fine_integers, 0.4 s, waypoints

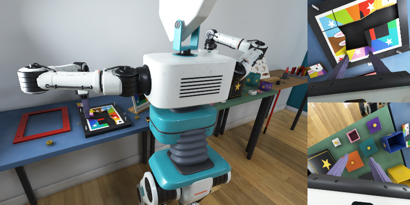R 450 -400 1029, 0 0 -100, 43 90 0, 74. L 391 413 860, -2 -1 -100, -100 1 2, 73. Base. Camera -529 346 1323, 85 -31 -42, -33 -94 3
44969,-39987,102857,-6883,-30637,-48,7441,39126,41323,85991,22023,-22173,-115,7292,0,0,0

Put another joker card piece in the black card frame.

44980,-39990,102839,-6882,-30634,-47,7441,39350,41296,85868,21645,-21778,-705,6753,0,-1,0
